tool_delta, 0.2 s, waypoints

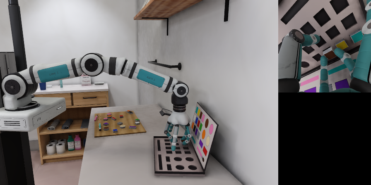R 184 427 921, 0 100 0, 100 0 -8, 46, tips 0 -29 145, 104 -33 137, 19 24 146, -20 25 146, -104 -33 137. Base. Camera 474, 0 20 98, 100 2 0

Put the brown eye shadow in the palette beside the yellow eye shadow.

R491509506499500499498t500500500i500500500m498499500r502499499l500500500 B500500500
